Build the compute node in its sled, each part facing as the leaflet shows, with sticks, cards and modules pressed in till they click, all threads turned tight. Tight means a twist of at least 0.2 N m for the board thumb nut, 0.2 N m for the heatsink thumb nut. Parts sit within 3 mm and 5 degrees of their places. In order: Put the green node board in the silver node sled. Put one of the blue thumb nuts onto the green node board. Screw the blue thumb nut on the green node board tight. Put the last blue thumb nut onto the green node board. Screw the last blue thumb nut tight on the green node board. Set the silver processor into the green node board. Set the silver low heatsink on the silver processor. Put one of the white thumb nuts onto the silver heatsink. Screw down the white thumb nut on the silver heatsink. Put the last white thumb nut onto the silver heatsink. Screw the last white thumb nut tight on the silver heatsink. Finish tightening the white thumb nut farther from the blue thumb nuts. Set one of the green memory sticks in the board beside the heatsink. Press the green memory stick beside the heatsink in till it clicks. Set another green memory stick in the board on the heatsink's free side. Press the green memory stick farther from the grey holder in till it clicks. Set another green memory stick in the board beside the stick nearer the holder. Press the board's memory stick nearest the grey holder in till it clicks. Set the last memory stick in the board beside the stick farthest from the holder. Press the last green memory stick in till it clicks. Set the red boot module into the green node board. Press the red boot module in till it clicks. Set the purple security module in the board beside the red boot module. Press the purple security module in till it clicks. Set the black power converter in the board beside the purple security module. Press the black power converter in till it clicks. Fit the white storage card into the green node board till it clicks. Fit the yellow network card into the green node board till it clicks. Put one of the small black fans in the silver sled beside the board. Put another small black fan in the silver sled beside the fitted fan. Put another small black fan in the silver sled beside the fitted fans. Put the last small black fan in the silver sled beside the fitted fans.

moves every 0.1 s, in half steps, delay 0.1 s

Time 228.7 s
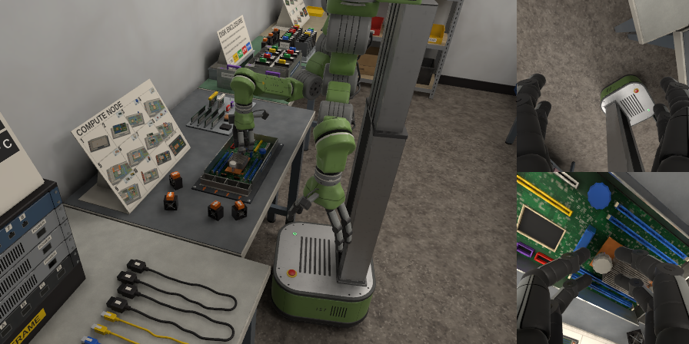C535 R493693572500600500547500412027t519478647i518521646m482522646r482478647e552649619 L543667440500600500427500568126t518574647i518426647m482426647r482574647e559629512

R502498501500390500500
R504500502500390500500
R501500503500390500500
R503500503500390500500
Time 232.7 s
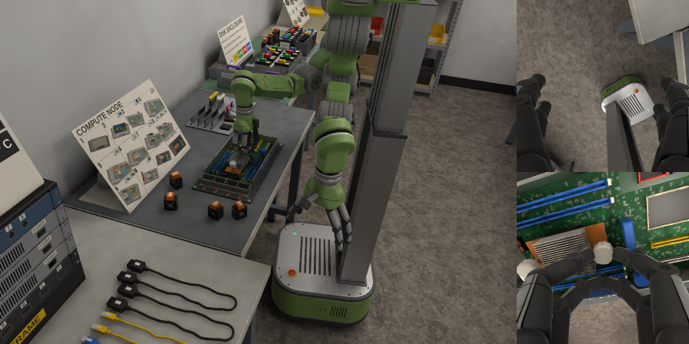C535 R496695569505600496565500576018t518484646i518518646m482504641r482495642e553645620 L543667440500600500427500568126t518574647i518426647m482426647r482574647e559629512

R493496495500588500500
R493496497500588500500
R493496497500588500500
R494496499500568500500
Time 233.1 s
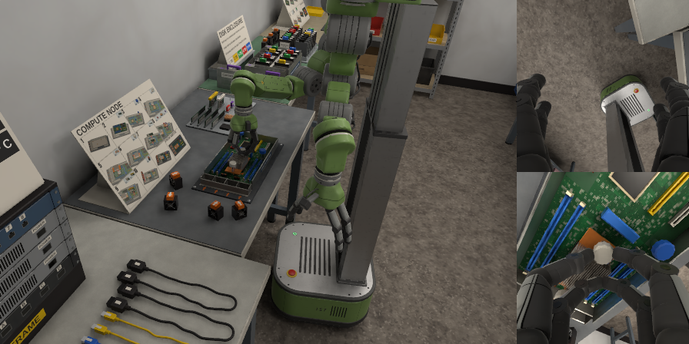C535 R494695568502600493598499520018t518484646i518517646m482504641r482495642e552647619 L543667440500600500427500568126t518574647i518426647m482426647r482574647e559629512

R500496500502534501500
hold
hold
R499496502499536502500
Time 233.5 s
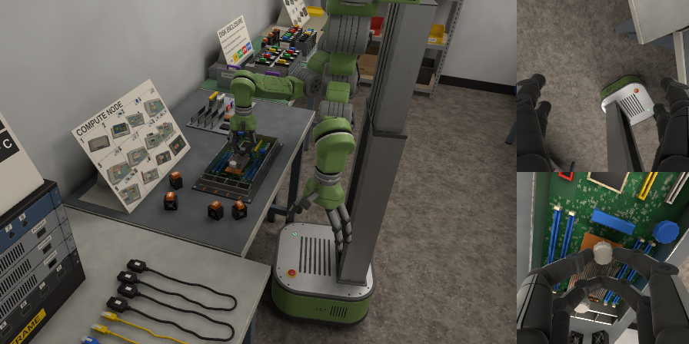C535 R493695568501600494600499505018t518484646i518517646m482504641r482495642e552647619 L543667440500600500427500568126t518574647i518426647m482426647r482574647e559629512

R495496502499572502500
R492496503500586500500
R491496505500588500500
R492496508500588500500i499449462
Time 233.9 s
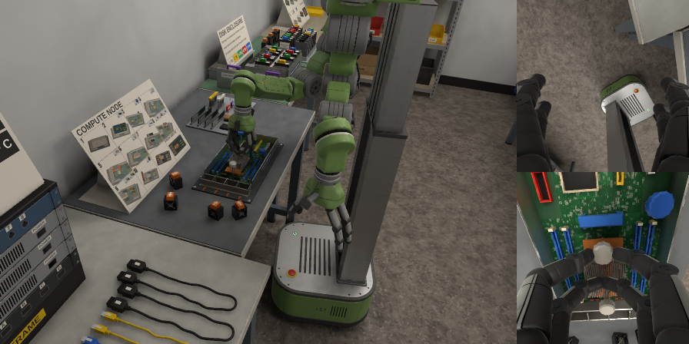C535 R491695569497600494590500456018t518484646i518518646m482504641r482495642e552649619 L543667440500600500427500568126t518574647i518426647m482426647r482574647e559629512

R494496508500588500500
R496496509500588500500i499449462
R498496510502588501500i499449462
R500496511502588501500i499449462
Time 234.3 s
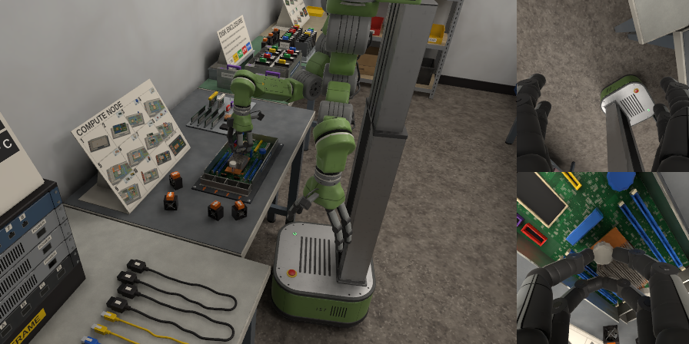C535 R489695571494600498537500407018t517484646i518517646m482504641r482495642e552650619 L543667440500600500427500568126t518574647i518426647m482426647r482574647e559629512

R502496512500590500500i499449462
R502496512500590500500i498449462
R503496512500590500500i498449462
R506496511500588500500t502536478i498449462
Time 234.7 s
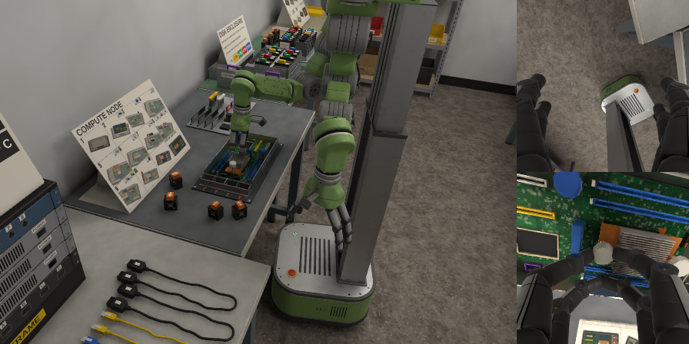C535 R489695573494600502480500402018t517484646i518517646m482504641r482495642e552651619 L543667440500600500427500568126t518574647i518426647m482426647r482574647e559629512

R507496509502582501500i498449462
R504496506502552501500i498450462
R503496503500520500500t502536477i498450462
Ri498450462
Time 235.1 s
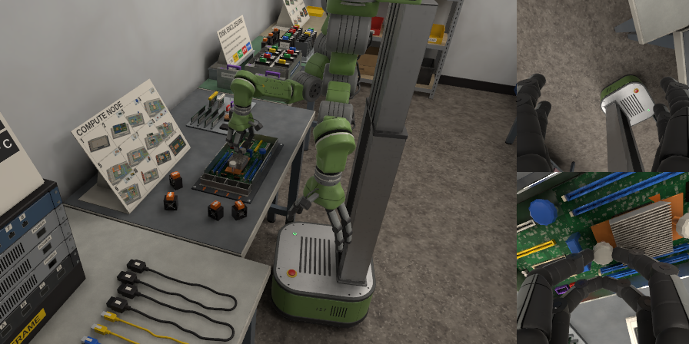C535 R490695575495600505438501421018t517484646i518517646m482504641r482495642e552651619 L543667440500600500427500568126t518574647i518426647m482426647r482574647e559629512

Ri498450462
Ri498450462
Ri497450462
Ri497450462
R502494501i497450462
Ri497450462
Ri497450462
Ri497450462
Ri497450462
R501494503500516500500i497450462
R505494504500538500500i497450462
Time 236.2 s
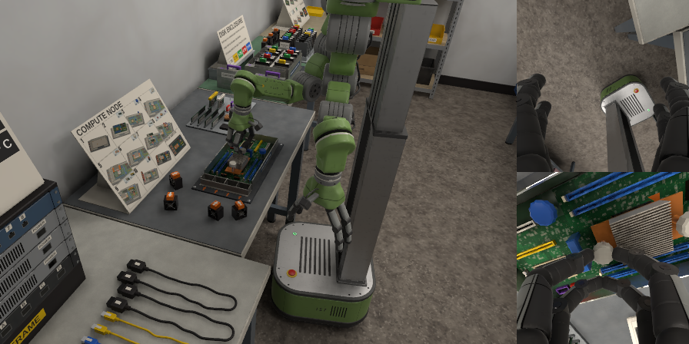C535 R490695575495600505437501422018t518484646i518517646m482504641r482495642e552651619 L543667440500600500427500568126t518574647i518426647m482426647r482574647e559629512

R505494504500540500500i497450462
R503494503500524500500i497450462
Ri497450462
Ri497450462
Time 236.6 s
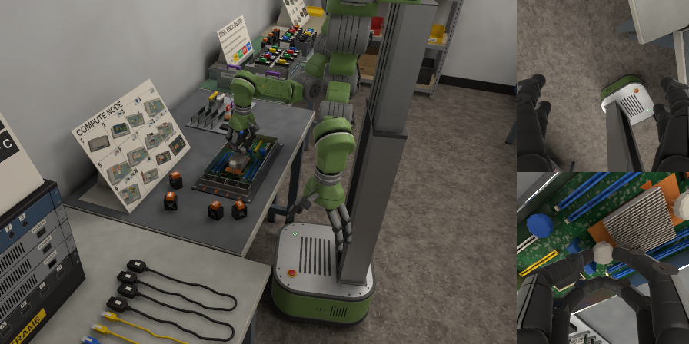C535 R490694576496600506423501436018t517484646i518517646m482504641r482495642e552652619 L543667440500600500427500568126t518574647i518426647m482426647r482574647e559629512

Ri496450462
R503494503498516499500i496450462
R505494504498538499500i496450462
R505494504499540502500i496449462
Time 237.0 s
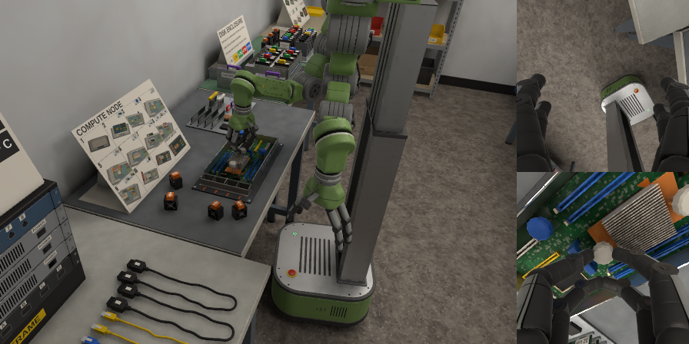C535 R491695576497600506416501446018t517484646i518517646m482504641r482495642e551652619 L543667440500600500427500568126t518574647i518426647m482426647r482574647e559629512

R503494503499524502500i496450462
Ri496450462
Ri496450462
Ri496450462
Rt501520491i497470486m500479488r500521488
Rt500501500i500499500m500499500r500501500
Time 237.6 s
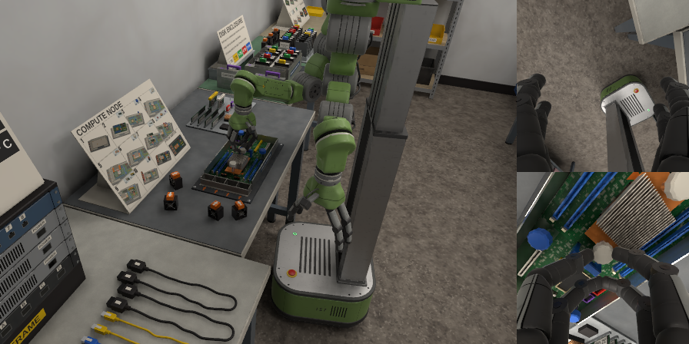C535 R491695576497600507411500454018t517484646i518517646m482504641r482495642e552652619 L543667440500600500427500568126t518574647i518426647m482426647r482574647e559629512

Rt500499500i500501500m500501500r500499500
Rt500499500i500501500
R504498502t500500499i500502499m500501499r500499499
Rt500499499i500502500m500502500r500499500
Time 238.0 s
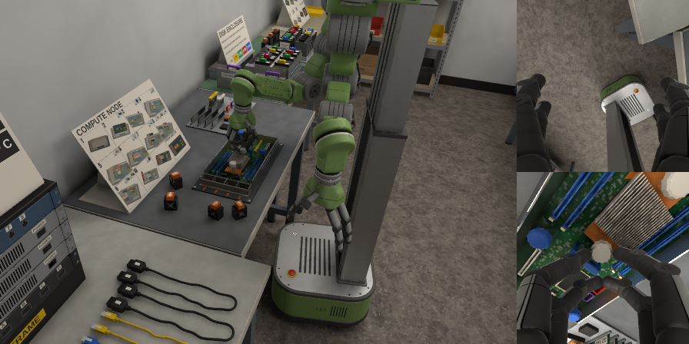C535 R491694576497600506411500455024t517480647i518519647m482506642r482492643e551652619 L543667440500600500427500568126t518574647i518426647m482426647r482574647e559629512

Rt501496499i500505500m500511502r500490502
Rt501495499m500513503r500488503
Rt501496500i500502500m500513503r500488503
Rt501500501m500509503r500492502
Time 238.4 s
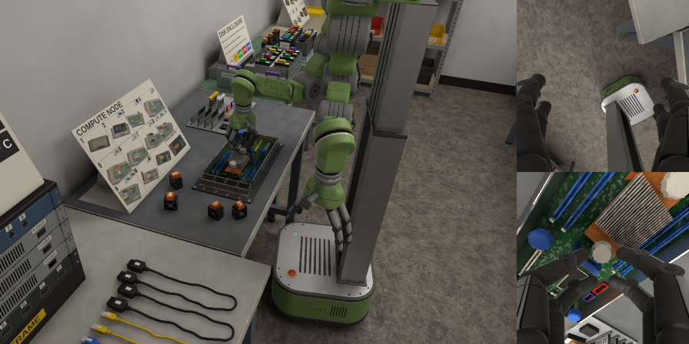C535 R491694576497600506411500455033t518475646i518524647m482518645r482482645e551652619 L543667440500600500427500568126t518574647i518426647m482426647r482574647e559629512

hold
Rm500503501r500497501
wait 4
R501502503
hold
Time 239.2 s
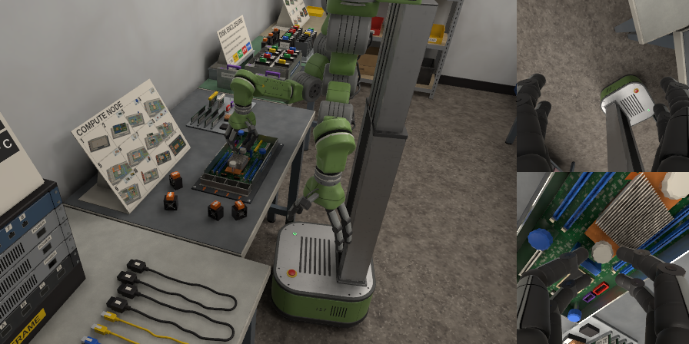C535 R491694576497600506411500455031t519476647i518523647m482523647r482477647e551652619 L543667440500600500427500568126t518574647i518426647m482426647r482574647e559629512

hold
R504500502
hold
R502498501501498498500t500501500m500499500r500501500
R502488501501492498500i500499500
R502478496501480498500
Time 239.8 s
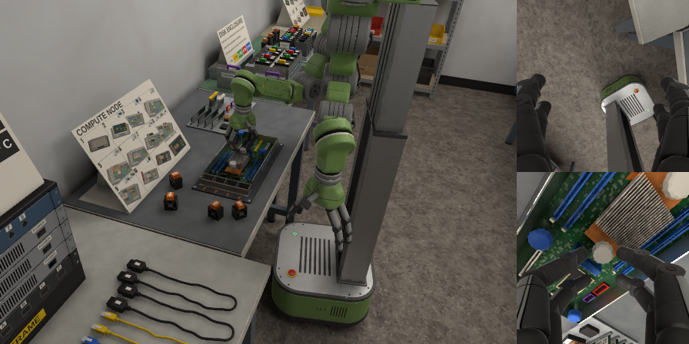C535 R491694576497600507411501454030t519477647i518523646m482523647r482477647e551651618 L543667440500600500427500568126t518574647i518426647m482426647r482574647e559629512

R502482490500450496500
R502494486501418494500
R499498482501402494500
R500498480499398491500
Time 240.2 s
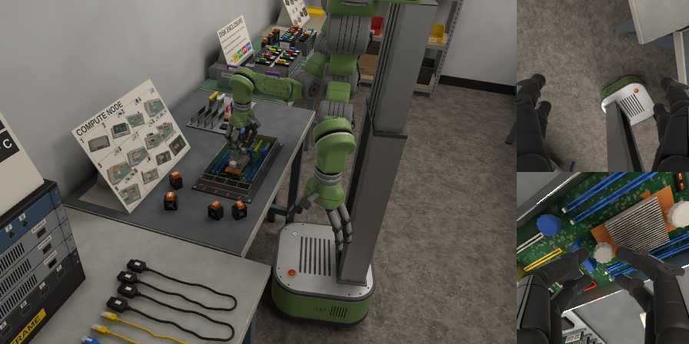C535 R491691574498600506433503425029t519477647i518522646m482522646r482478647e550650617 L543667440500600500427500568126t518574647i518426647m482426647r482574647e559629512

R500498480499396491500
R500498480499396493500
R500498480499396493500
R502498481499396493500
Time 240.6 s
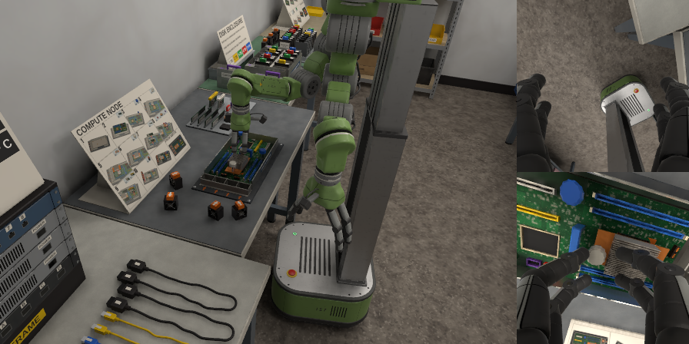C535 R491691569500600505506505400029t519477647i518522646m482522646r482478647e548647615 L543667440500600500427500568126t518574647i518426647m482426647r482574647e559629512

R502498481496396494500
R502500481496396494500
R502500481496396494500
R500498480496396494500
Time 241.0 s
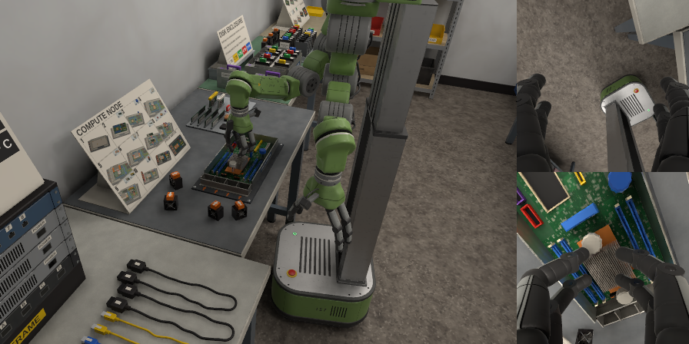C535 R491691565502600504575502434029t519477647i518522646m482522646r482478647e547643612 L543667440500600500427500568126t518574647i518426647m482426647r482574647e559629512

R500498480496394494500
R500498480496396494500
R500498480493396495500
R502498481493396495500
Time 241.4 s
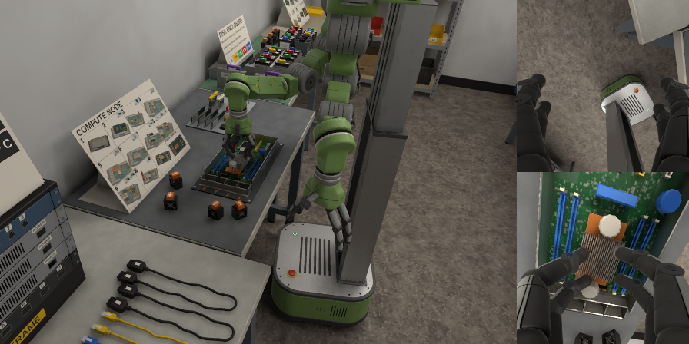C535 R490691560504600504600496507029t519477647i518522646m482522646r482478647e544639609 L543667440500600500427500568126t518574647i518426647m482426647r482574647e559629512

R506498476492396494500r500498501
R501500478493396495500
R500498480493394497500
R502498481493396497500
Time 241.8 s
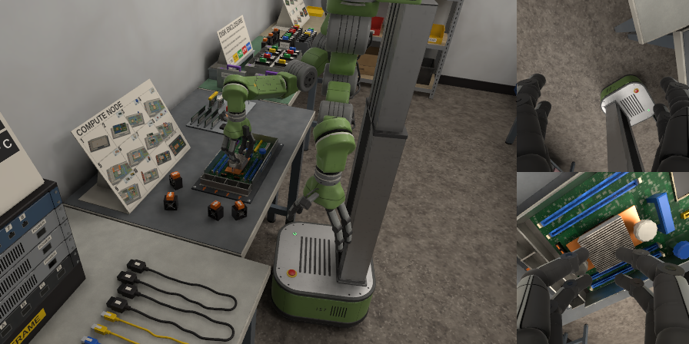C535 R490691555506600503565494575029t519477647i518522646m482522646r482478647e543636607 L543667440500600500427500568126t518574647i518426647m482426647r482574647e559629512

R505498478492400494500
R503502482493410497500t499495501
R503512488494440498500t499495501e494488493
R502518496496472498500t499498500e497494497
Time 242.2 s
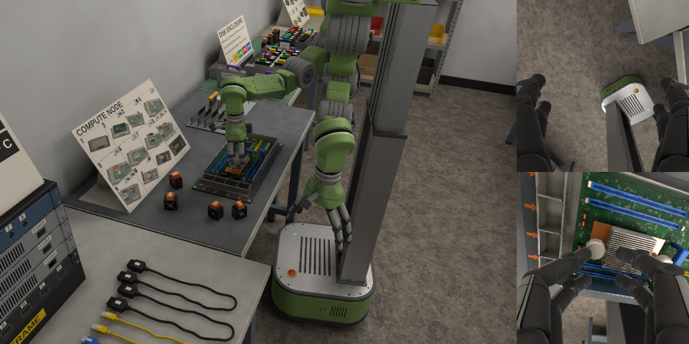C535 R490692551507600502497498600028t519479646i518522646m482522646r482477647e541632604 L543667440500600500427500568126t518574647i518426647m482426647r482574647e559629512

R501514503e498500499
Rt500503500i500498500m500497500r500503500e500504500
R501500503t501509500i500493501m500492500r500509500
Rt501504499i500496499m500495499r500506498
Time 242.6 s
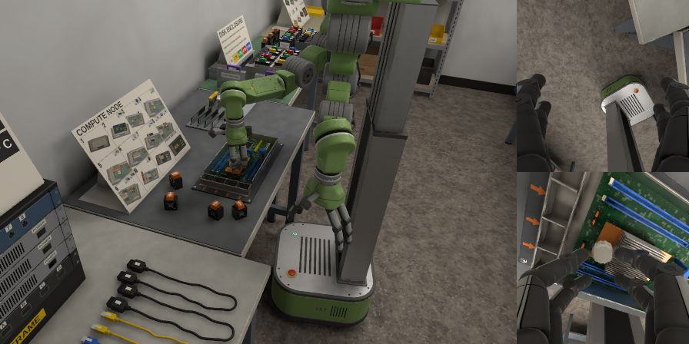C535 R490694550507600502485500599029t518477647i518521646m482522646r482478647e541631603 L543667440500600500427500568126t518574647i518426647m482426647r482574647e559629512

Rt500515494i500478491m500478491r500523490
Rt500528485i500461477m500463477r500537477
Rt500536478i500451465m500456467r500543467
R502498501500506500500m500466473r500534474
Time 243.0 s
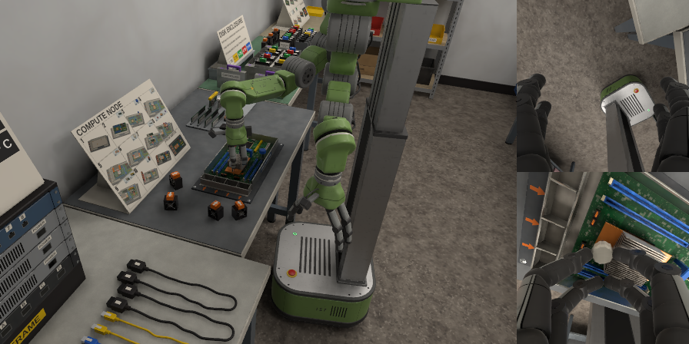C535 R490695550507600502485499599020t518482646i518518645m482506641r482495641e541631603 L543667440500600500427500568126t518574647i518426647m482426647r482574647e559629512

R502498496500536500500t500536478i500451465m500465473r500534474
R501498492499568502500
R499496491499584502500
R498496490500588500500
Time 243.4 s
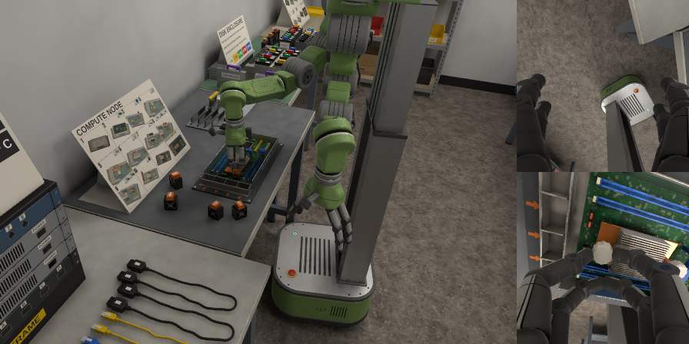C535 R490695549507600500511500599018t518483645i518517645m482505641r482496640e541633603 L543667440500600500427500568126t518574647i518426647m482426647r482574647e559629512

R498498490500588500500
R495496491500588500500
R494496493500588500500
R492498494499588502500
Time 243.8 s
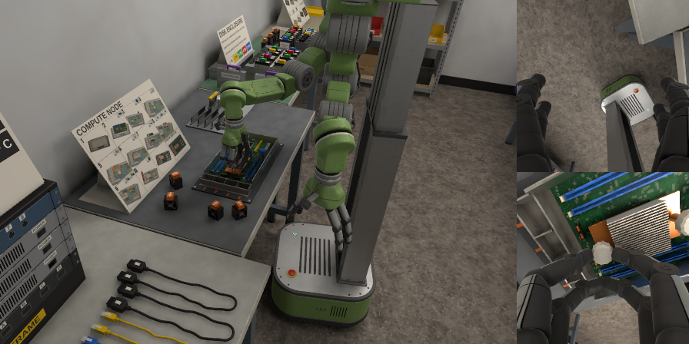C535 R488695546506600495575499566018t518483645i518517645m482505641r482496640e540635603 L543667440500600500427500568126t518574647i518426647m482426647r482574647e559629512

R491496496501588503500
R492496499502590501500
R491498501500590500500
R490496502500588500500
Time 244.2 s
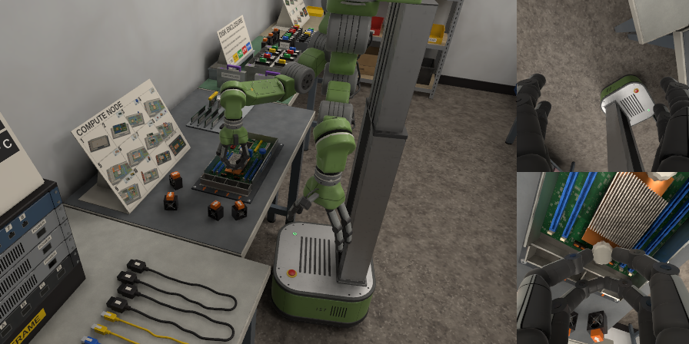C535 R486695545501600494599500515018t517483645i518517645m482505641r482496640e540637603 L543667440500600500427500568126t518574647i518426647m482426647r482574647e559629512

R491496505500588500500
R491496505500584500500
R496496505500552500500
R501496503501520503500
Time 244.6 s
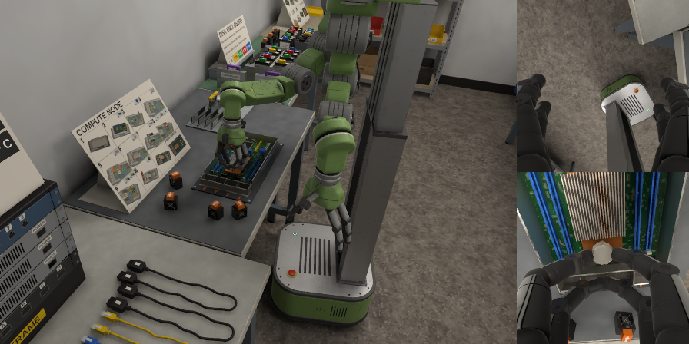C535 R483695546497600494588499453018t517483645i518517645m482505641r482496640e540638603 L543667440500600500427500568126t518574647i518426647m482426647r482574647e559629512

hold
R504496502500502500500
R502496501500504500500
R500496504500524500500
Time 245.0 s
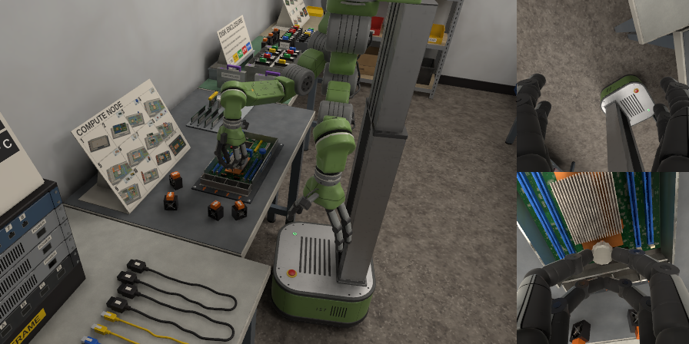C535 R483695546496600494584500446018t517483645i518517645m482505641r482496640e541639603 L543667440500600500427500568126t518574647i518426647m482426647r482574647e559629512

R498496506500546500500
R497496507500556500500
R497496507500558500500
R499496508500558500500
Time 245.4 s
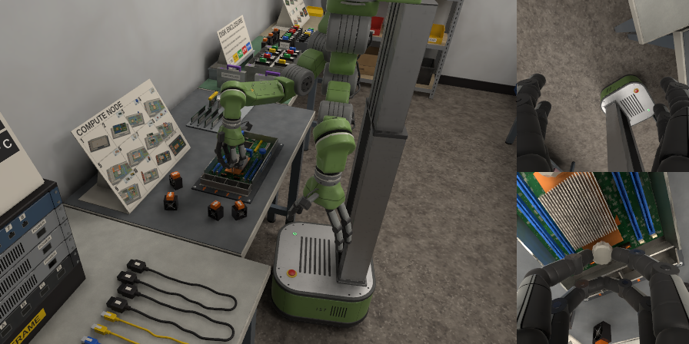C535 R482695547495600495567500425018t517483645i518517645m482505641r482496640e541639603 L543667440500600500427500568126t518574647i518426647m482426647r482574647e559629512

R499496508500558500500
R501496509500558500500i499452465
R501496509500556500500i499452465
R502496510500556500500i498452465
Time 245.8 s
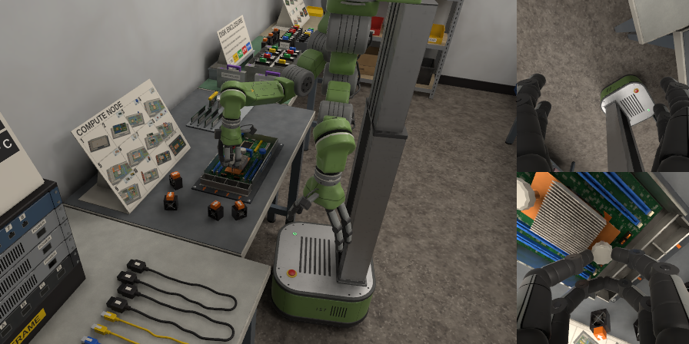C535 R481695549493600498525500403017t516483645i518516645m482505641r482496640e540640603 L543667440500600500427500568126t518574647i518426647m482426647r482574647e559629512

R504498511500554500500t503535479i498452465
R504498506500536500500i498452465
Ri498452465
Ri498452465
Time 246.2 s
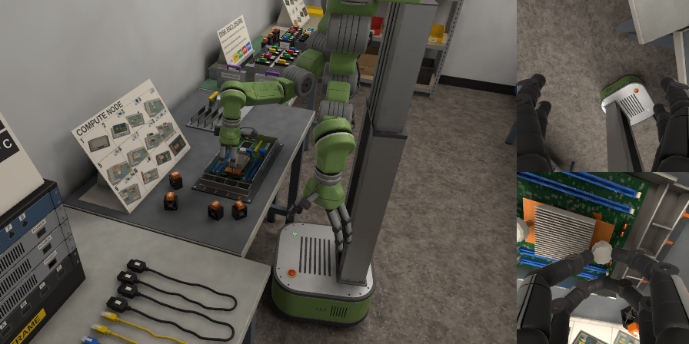C535 R481695550493600500496500400018t517483645i518516645m482505641r482496640e541640603 L543667440500600500427500568126t518574647i518426647m482426647r482574647e559629512

Ri498452465
R504498502500506500500i498452465
R504498506500526500500i498452465
R505498509500542500500i497452465
